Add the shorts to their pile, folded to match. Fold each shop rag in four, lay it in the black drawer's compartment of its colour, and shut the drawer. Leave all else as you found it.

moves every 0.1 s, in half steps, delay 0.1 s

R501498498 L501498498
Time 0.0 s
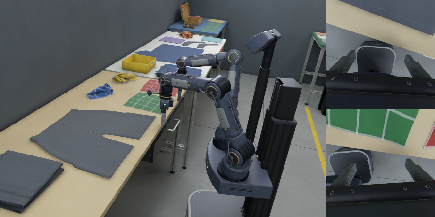C525 R543692716500600500504500600110e616614696 L518690627500600500505500600110e575618574

R501496498 L501496498
R501490498e500492500 L501490498e500492500
R501480498e500482500 L501482498e500482500
R501472498e500472500 L501472498e500472500
R501464498e500464500 L502464497e500464500
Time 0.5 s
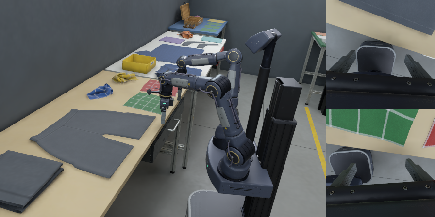C525 R543690716500600500504500600110e616611696 L518688627500600500505500600110e575615574

R502456497e500458500 L502456497e500458500
R502446497e501456498 L503448500e500456500
R501444498e501456498 L503446500e500456500
R501450498e500458500 L501450498e500458500
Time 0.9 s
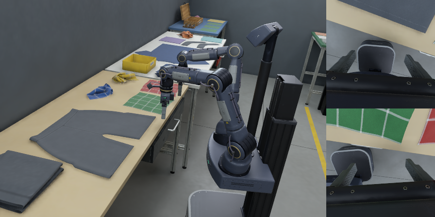C525 R543680716500600500504500600110e617602695 L518678627500600500505500600110e575606574

R501456498e499458502 L501454498e500458500
R503456500e500458500 L501456498e500458500
R503458500e499458502 L501460498e500458500
R502456497e500458500 L501458498e500458500
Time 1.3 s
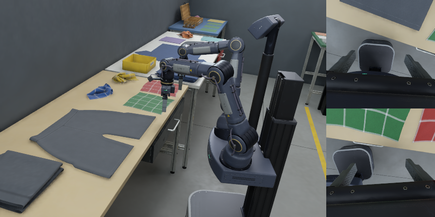C525 R543672716500600500504500600110e617596695 L518670627500600500505500600110e575599574

R501458498e499458502 L501458498e500458500
R501456498e500458500 L502454497e500458500
R501456498e500456500 L502456497e500458500
R502456497e500456500 L501458498e498458499
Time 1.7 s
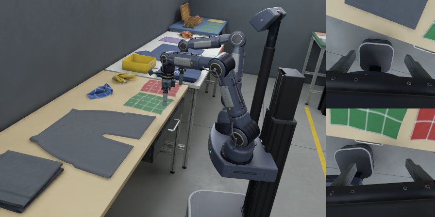C525 R543662716500600500504500600110e617585696 L518660627500600500505500600110e575589574

R502454497e500456500 L501456498e497456500
R501456498e500456500 L501456498e500456500
R501454498e500456500 L501452498e500456500
R501456498e498456499 L501456498e500456500
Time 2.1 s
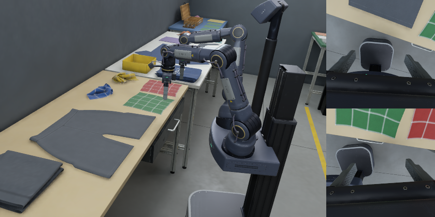C525 R543653716500600500504500600110e617576696 L518651627500600500505500600110e575580574

R502454497e500456500 L502454497e500456500
R502456497e500456500 L504458498e500456500
R503454500e500456500 L504456498e500456500
R501454498e499456502 L501456498e500458500
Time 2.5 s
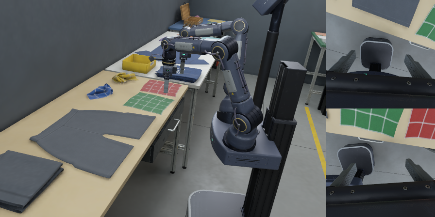C525 R543645716500600500504500600110e617569695 L518643627500600500505500600110e575573574

R501456498e499458502 L501456498e500458500
R502458497e499456502 L501456498e500458500
R502456497e500456500 L502456497e500456500
R502454497e500456500 L502456497e500456500
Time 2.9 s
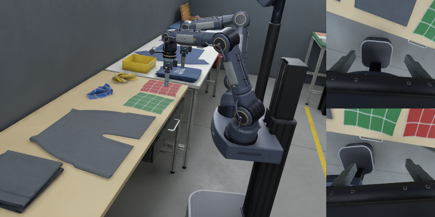C525 R543636716500600500504500600110e617558696 L518633627500600500505500600110e575562574

R501452498e498456499 L502454497e500456500
R501454498e498456499 L501454498e500456500
R501458498e497458500 L501458498e497458500
R501464498e497458500 L501464498e497458500
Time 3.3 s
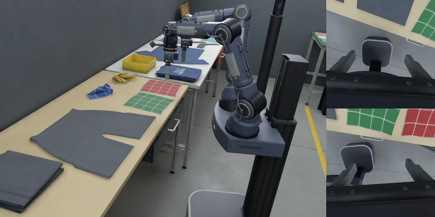C525 R543626716500600500504500600110e617549695 L518624627500600500505500600110e575552574

R504472498e496460502 L502472497e497462500
R502480497e499474502 L502480497e499474502
R502488497e500488500 L502488497e500488500
hold
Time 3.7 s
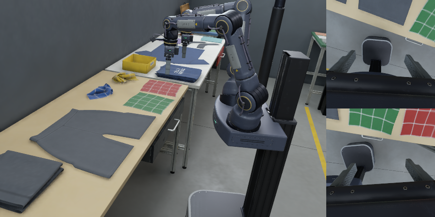C525 R543622716500600500504500600110e616543696 L518619627500600500505500600110e574547574

hold
hold
hold
B502504500
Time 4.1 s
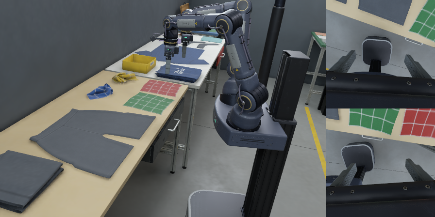C525 R543621716500600500504500600110e616543696 L518619627500600500505500600110e575547574

B505509499
B508515498
L499500494 B510521497
B513527496
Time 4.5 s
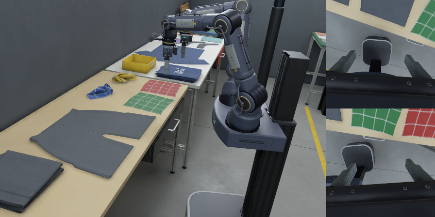C525 R541621712500600500505500600110e615543693 L516619623500600500505500600110e573547571

B516532496
B520537496
R501498498 B522542495
B524546494
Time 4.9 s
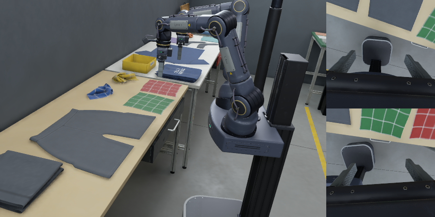C525 R533621697500600500506500600110e606543676 L507619609500600500506500600110e562547555

L502498497 B525550493
B528556493
B530559492
B532561492
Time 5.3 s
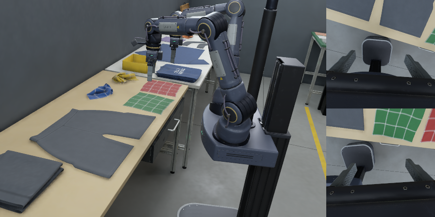C525 R523621678500600500508500600110e595543655 L495619590500600500508500600110e549547535

B533564492
B534565492
B535568492
B536569491
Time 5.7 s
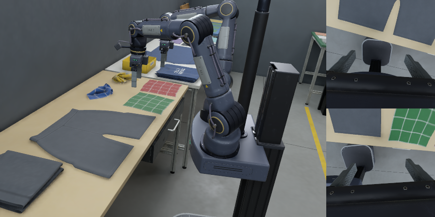C525 R511621658500600500510500599110e585543636 L481619571500600500510500599110e536547517

B535569491
B535569491
B535568491
B535567492
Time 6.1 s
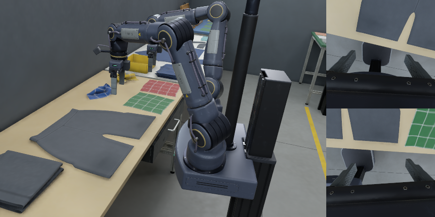C525 R496621632500600500513500599110e569543609 L464619546500600500513500599110e518547492

B535567492
B533564492
B531561492
B530558492
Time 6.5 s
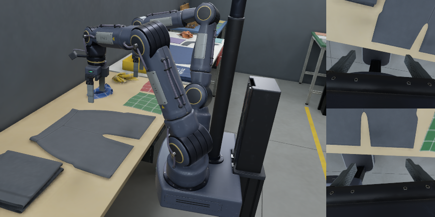C525 R481621609500600500515500599110e553543584 L447619524500600500515500599110e499547468

B529555493
B527552493
B524548494
B522543495
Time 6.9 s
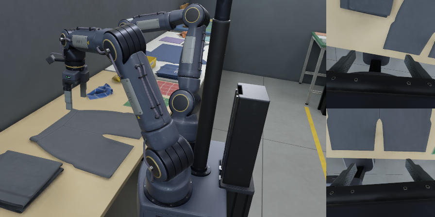C525 R468621591500600500517500599110e540543564 L432619506500600500517500598110e483547448

B520538495
B517533496
B513527496
B511522497
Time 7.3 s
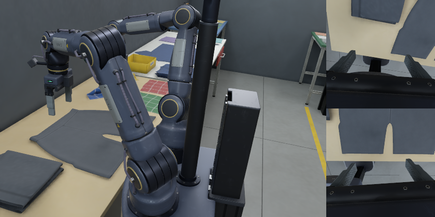C525 R459621577500600500519500598110e529543546 L422619493500600500519500598110e470547432

B508515498
B505510499
B502505500
hold
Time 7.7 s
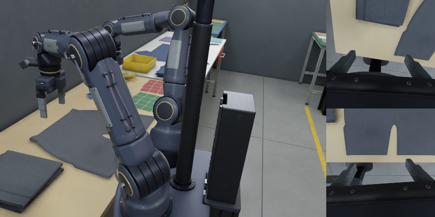C525 R456621573500600500519500598110e526543543 L419619489500600500519500598110e467547429

hold
hold
hold
hold
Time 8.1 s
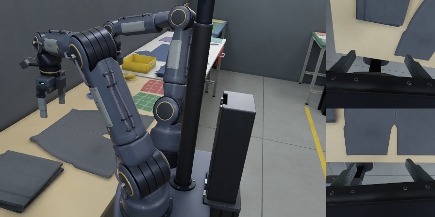C525 R456621573500600500519500598110e526543542 L419619489500600500519500598110e467547428

hold
B500500498
B500500492
B500500483
B500501473
